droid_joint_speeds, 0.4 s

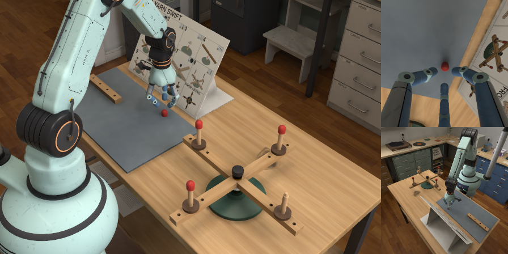R joints -3 32 109 0 36 32, 471 27 72, -1 0 -100, 88 -48 -1, 34, tips 0 -25 146, 22 13 147, -22 12 147. Torso joints 317. Base. Camera -504 -771 1039, 62 44 -65, 57 -82 -1

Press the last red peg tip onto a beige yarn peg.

[0.00, 0.19, -0.01, 0.00, -0.17, 0.00, 0.76, 0.000, 0.000, 0.000, 0.000, 0.000, 0.000, 0.000, 0.000, 0.000, 0.000, 0.000, 0.000, 0.000]
